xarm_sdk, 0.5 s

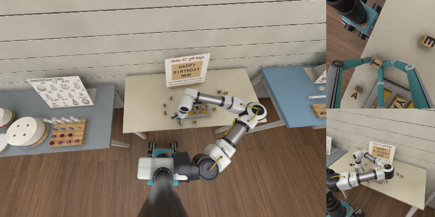R 359 -134 21, -7 0 -100, 100 3 -7, 23, tips 0 -34 200, 8 5 200, -8 5 200. Base. Camera 113 -7 922, 36 1 -93, 1 -100 0
arm.set_servo_cartesian([359.0, -134.0, 21.4, -176.1, 0.0, 92.0])
arm.set_gripper_position(110)
arm.move_thumb(0.0, -33.6, 200.1)
arm.move_index(7.9, 5.4, 200.1)
arm.move_middle(-8.4, 5.4, 200.1)
base.move(0.0, 0.0, 0.0)

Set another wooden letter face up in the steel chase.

arm.set_servo_cartesian([361.7, -137.1, 56.3, -176.0, -0.1, 87.5])
arm.set_gripper_position(38)
arm.move_thumb(0.0, -27.7, 199.1)
arm.move_index(5.3, 0.0, 198.5)
arm.move_middle(-5.0, -0.2, 198.6)
